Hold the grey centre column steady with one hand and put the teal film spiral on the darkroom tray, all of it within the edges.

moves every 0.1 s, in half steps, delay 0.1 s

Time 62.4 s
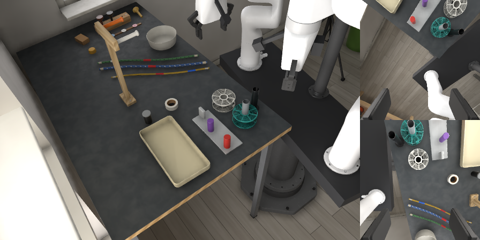C551 R506661477500600494411497455089e556624571 L555648400499600501532500595089e646631379

hold
R501504496 L498506502504502503500
R504508493498498498500 L495514505507504507496
R507518485497494495500 L494526509511508514500
R510524482493492495500 L491536513518512522495
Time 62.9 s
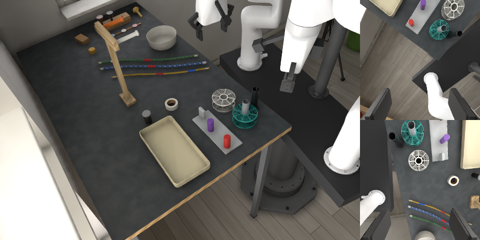C551 R507663475502600493412498453089e556624570 L555651402494600506535497594085e649634376

R513532474493490493500 L489542514522514525500
R514536470491490492500 L487544514522514525497
R515542466489490492500 L487544516522514525500
R515542464490488490500 L489544516523514527497e542566451
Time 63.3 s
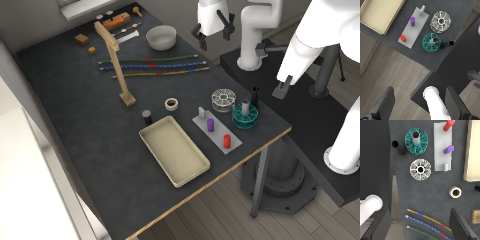C551 R510671469508599487415500447089e555624570 L552660405479595522546490588079e659644367

R517542465490488490500 L489546516523514527500e540572451
R515542464489488492500 L489546516523514527497
R515540466487488491500 L488544518521514527500
R517542465490488490500 L487542514521514527497
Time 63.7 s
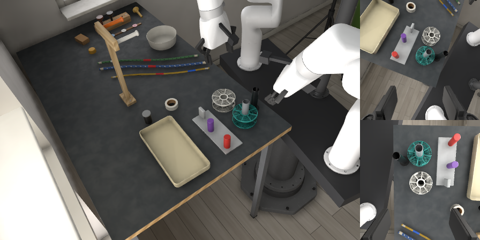C551 R513680461517597481421502439089e554624567 L549670408465585540557486581073e666658358

R517542467490488490500 L489544516523514527500
R515540466489488492500 L489544514523514527497
R515542466487488491500 L489544516521514527500
R515540464488488489500 L489542514522514525497e516580481
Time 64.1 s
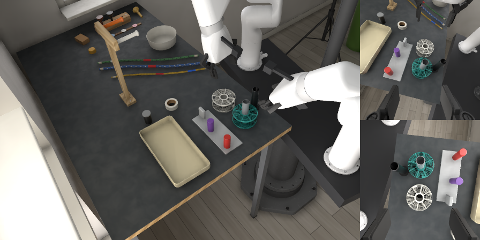C551 R517689454526594476427502431089e552623562 L546679412455569557568485571067e671674352

R517542467490488490500 L491544515522514525500e513580484
R515542466490488490500 L491544517524514525497e512576490
R518542471490488490500 L490540518522512525500e509568496
R514544472489490492500 L489540514522512525500
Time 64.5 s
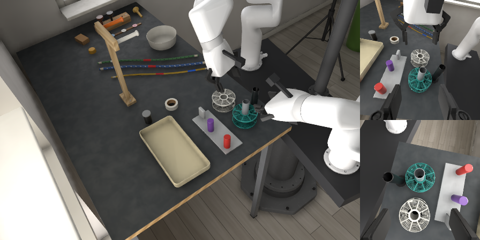C551 R520698446535589472434503425089e551623555 L544688415452549572578487561061e673690349

R518548479489488492500 L491540517521512527500
R516548483490488490500 L488538518521512527496
R516546489490490490500 L489538524520514524500
R514542491491492492500 L489536524520514522500
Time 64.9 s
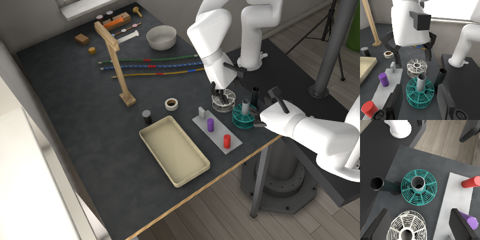C551 R524709442544585470441501419089e550623548 L542697419453527584586494551057e671702348

R509530494493494495500 L491528523517510520500
R507524495495494495500 L491522517513506515500
R504512499 L496512511508504510500
L497506504
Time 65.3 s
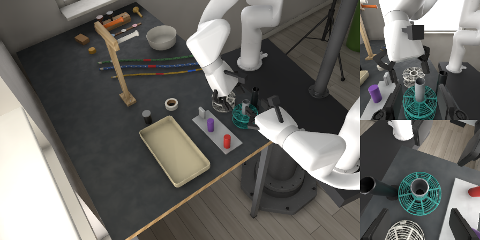C551 R526714441548582469445500416089e550624544 L540702424456512589589500545057e668710347

hold
hold
R502502498 L500500502498500500492
R505514497 L495508515
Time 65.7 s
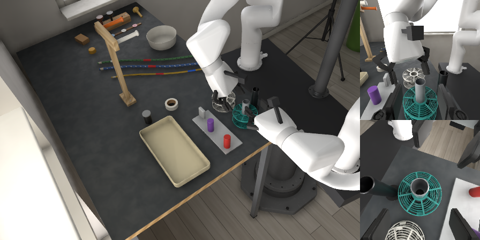C551 R526714441548582468445500417089e550624544 L540702424456512589590500545052e668710346

R507528495 L488516528500500500489
R509540496 L484516538
R509546496 L482512537500500500497
R509544496 L485508534
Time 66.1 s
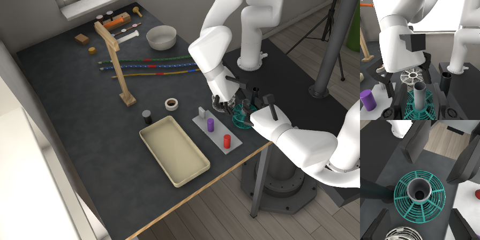C551 R528722440548582469445500416089e550625540 L537705431456512589590500544039e659707340

R509536494500502500500 L485504526500498500496
R512520492 L491500517
R514512493
L500500500
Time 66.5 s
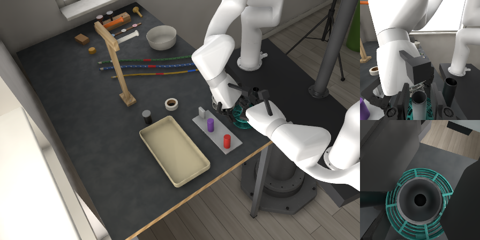C551 R530727439548582468444500417089e550625537 L535706435456512589590500544035e653704337

R502502498
R500500500
R502500500500500500460 L500500500500500500465
R500500500500500500460
